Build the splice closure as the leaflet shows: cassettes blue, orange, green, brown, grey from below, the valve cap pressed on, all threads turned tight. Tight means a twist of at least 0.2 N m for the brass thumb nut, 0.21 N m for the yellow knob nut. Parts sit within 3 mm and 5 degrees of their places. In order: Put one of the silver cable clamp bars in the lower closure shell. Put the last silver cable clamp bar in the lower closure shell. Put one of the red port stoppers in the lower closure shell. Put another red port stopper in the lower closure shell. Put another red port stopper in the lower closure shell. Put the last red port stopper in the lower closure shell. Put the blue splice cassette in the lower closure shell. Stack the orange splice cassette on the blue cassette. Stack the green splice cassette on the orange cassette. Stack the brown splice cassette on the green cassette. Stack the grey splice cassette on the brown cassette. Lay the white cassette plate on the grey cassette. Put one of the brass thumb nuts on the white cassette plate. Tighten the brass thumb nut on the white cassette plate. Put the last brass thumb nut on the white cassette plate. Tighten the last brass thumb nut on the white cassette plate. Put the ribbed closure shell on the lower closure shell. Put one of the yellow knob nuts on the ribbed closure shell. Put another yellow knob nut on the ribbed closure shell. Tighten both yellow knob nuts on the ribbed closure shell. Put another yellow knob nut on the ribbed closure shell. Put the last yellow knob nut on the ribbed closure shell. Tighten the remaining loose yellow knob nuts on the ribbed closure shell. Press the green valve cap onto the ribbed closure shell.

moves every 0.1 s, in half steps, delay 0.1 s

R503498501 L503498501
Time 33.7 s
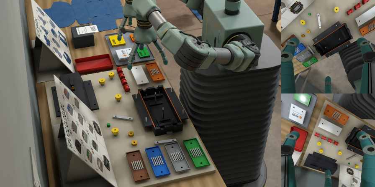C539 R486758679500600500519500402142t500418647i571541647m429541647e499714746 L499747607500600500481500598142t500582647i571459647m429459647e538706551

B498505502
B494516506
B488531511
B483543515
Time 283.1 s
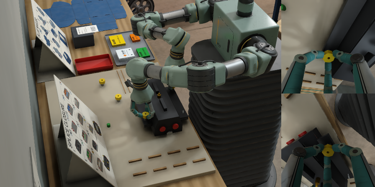C539 R529802635489599497561504421023t500481646i516510645m481508646e497757693 L498801585510599502544493589023t500521647i516490645m483490646e546724543

Lt499490496m513505494
hold
hold
Rt500508496i492496497m509497496 Lt499492496i495507497m510505495
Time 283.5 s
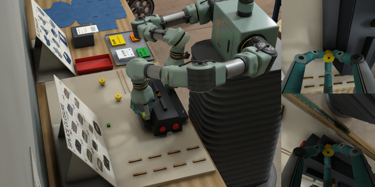C539 R529802635489599497534501406024t500481646i516510645m481509646e497760692 L498801585510599503569491572023t500521647i516491645m483490646e546724543

Rt500503499i497498499m504499499 Lt500497498i498503499m504502498
Rt500499500i501500500m499500500 Lt500501500i501500500m499500500
Rt500498500i502501500m498501500 Lt500502500i502499500m498499500
Rt500497500i502502500m497502500 L503500503t500503500i503498500m498498500
Rt500497500i503502500m497502500 Lt500504500i503498500m497498500
Lt500503500
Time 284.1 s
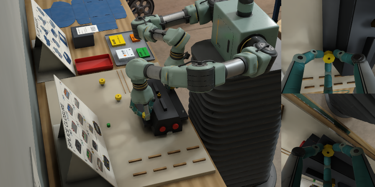C539 R529802635489599497534501406029t500478646i519511645m479510647e497761692 L498802586511599503569490571029t500524647i518489645m481489646e546724544

Rt500497500m499502500
R503496501500496500500i502501501 L503496501498494501500i502499501
R503490501505458503500e494468506 L500490500495456497500m499500500
R503484503509414503500m500501500e490440509 L498484501489408497500i502499501
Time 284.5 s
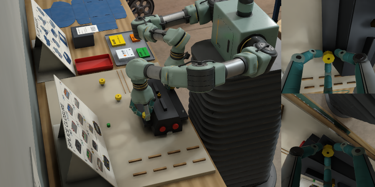C539 R529802635489599497536501407035t500475646i521513646m477512647e497759692 L498802585510599503568491573034t500526647i520488646m479487646e546724544

R503482503512380505500e491430511 L498482501486374496500
R505484503514370504500 L501484502484362496500
R505488503516366504500 L501488502484360496500
R503494501516366504500 L501492502484358496500
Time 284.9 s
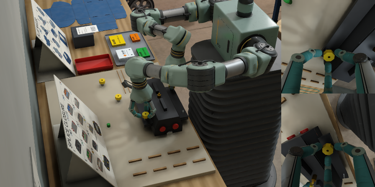C539 R529799635488599497588509453035t500474646i522513646m477513647e496747693 L497799585511599503500497600035t500526647i522487646m478488646e547724544

R503498501516366504500 L503498501484358496500
R501498502513368502500i501500500 L503498501484358496500
R501498504514366504500 L503498503484358496500
R501500504514366504500t500503500i498498500m503498500 L503498501484358496500
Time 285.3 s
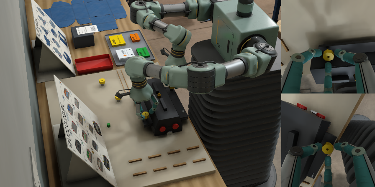C539 R529799635489599497593511534036t500474646i522513646m477513647e496738694 L497799585511599503423507563035t500526647i522487646m478488646e547725543

R501502502516366504500t500505500i496498500m505498500 L501498502484358496500
R500506500516366504500i496498500m505498500 L501496502484360496500
R500510500516366504500t500505500i496498500m505498500 L503496501484360496500
R501512502514376504500t500499500i496498500m504498500 L503498503484358496500
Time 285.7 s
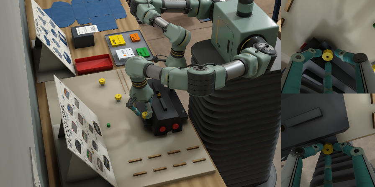C539 R529800635489599497546508588028t500478647i519511647m481511647e497731693 L497799585511599503401511491035t500526647i522487646m478488646e547727542

R501508502504448501500t500508497i490494496m510494495 L503498503484358496500
R501502502496536499500t500518491i479486487m521488487 L501498504484358496500
R501500502489600497500t500524487i473482480m527485481 L501498504484358496500
R501500502486624496500t500522488i474483482m524485483e492552507 L503500501484358496500t500496500i498502501m502501501
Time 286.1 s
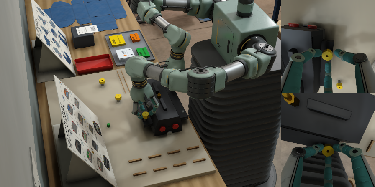C539 R529802635489599497517504598023t500480646i517510646m485510646e497730693 L497799585510599503453507412035t500526647i522487646m478488646e547730542

R501498502484628496500t500517492i480488488m517487489 L503504501486358496500t500494500i497502501m503502501
R501498502484630496500t500519491i478488487m518485488 L503508501486360496500i496503500m504502500
R499498503484630496500t500521489i474486484m520483485 L503510503486358496500t500497499i496502499m504502499
R499498503486630496500t500524487i471486481m522481483 L503510503484368496500t500491496i488507494m512507494
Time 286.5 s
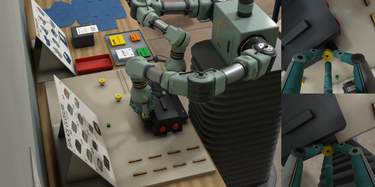C539 R529802634489599497582511557022t500480646i518508646m487511645e496739694 L497800585511599503538499407028t500521647i520489647m481489647e547734541

R499498504486630496500i471488482m521479483 L503508503493442498500t500486494i481509491m517510491e498508501
R501498504486630496500i470490482m519478483e500556500 L501504504503530501500t500485493i479509489m517510490
R501498504484630496500t500523487i470492482m517476483 L501502502509598503500t500484492i477510488m518511489
R502498506487626498500i469494483m515474484 L501504502511622503500
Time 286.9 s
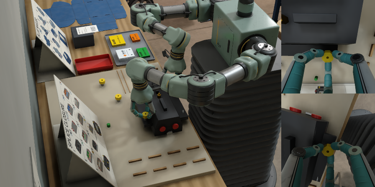C539 R529802634489599497598510480022t500480646i519504645m490515645e496748693 L498801585511599503560496420023t500520646i518490646m484492645e547734541

R502496506489592499500i469496484m514471484 L501502502514628504500m519509489
R500496500494548500500t501523487i473501487m514467482 L501502502514630504500t500484492i479513487m521509488
Ri475504488m512464481 L501502502514630504500t500483492i479514487m522508488
Rt501522488i475506489m511462482 L501502504513630502500i479515487m523508488
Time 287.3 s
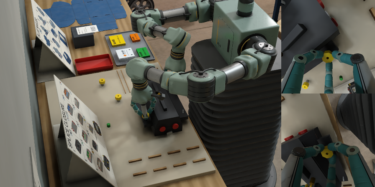C539 R529802635489599497577507436020t500481645i515499643m492519644e496753693 L498801585510599503497503400022t500519645i517488646m483493645e547732541

Rt501521488i475508489 L503502503513630502500i479516487
Rt501522488i475509490m510462482 L503502503513630502500
Rt501522488i475511490 L503502501516630504500t500485493i480517487m524507488
L503502501516630504500
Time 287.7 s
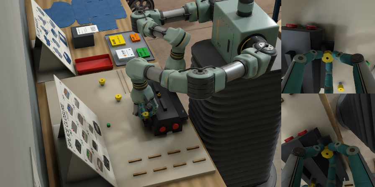C539 R529802635489599498576507436020t500481645i515499643m492519644e496753693 L498801585510599502427509432022t500518645i516488646m483493645e546729542

Rt501522488i474512489 L503502501515628502500
Rt501521488m510462482 L503502501513624502500t500486494i482517488m524506487
Rt501521488i473512489 L503502501509590501500
Rt502521489i473511489 Lt500487495i483517489m523505488
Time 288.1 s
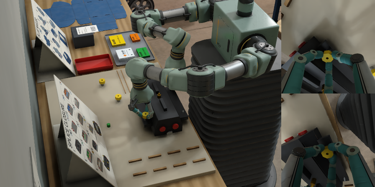C539 R529802635489599498576507436020t500482645i515500643m492519644e496753693 L498801586511599503401510512022t500518645i516488646m483492646e546727543

Rt502521489 L504502499502516499500
Rt502521488 Lt500488495i484517490m522504489
Rt502521489 Lt500489495i485516490m521504489
Rt502520489m510462483 L504502499502502499500t500491496i487511493m516505492
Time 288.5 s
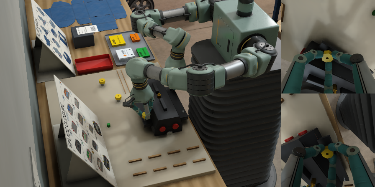C539 R529802635489599498576507436020t500482645i515500643m492519644e496753693 L498801586510599502403510524022t500518645i517489646m483491646e546727543

Rt502520489 Lt500497499i495505498m507502498
Rt502520489 Lt500501500i500499500m499500500
Rt502520489 Lt500502500i501499500m498499500
Rt502520489m509463483 Lt500503500i502498500m498499499
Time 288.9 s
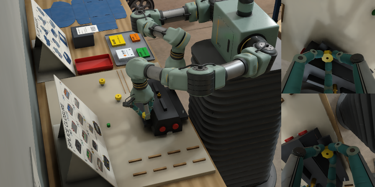C539 R529802635489599498576507436020t500482645i515500643m492520644e496753693 L498801586510599503403509524025t500520646i518488646m481491647e546727542

Rt502520489 Lt500503500i503498500m498498500
Rt502520489 Lm498498500
Rt502520488 Li501499500
Rt502520488 L501496502498496501500t500501500i501500500m498498500
